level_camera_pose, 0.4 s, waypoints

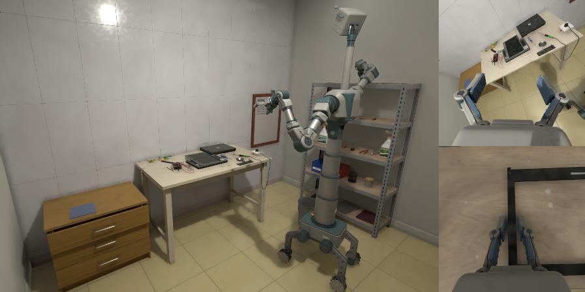R 1435 15 2452, 57 72 40, 57 -1 -82, 22. L 285 207 1676, -48 49 73, 86 44 27, 96. Base. Camera 1532, 0 27 96, 100 0 0
R859504863557572540557499418022 L571552669452549573586544527096 B500500500

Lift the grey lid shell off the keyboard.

R859499863557572540557499418037
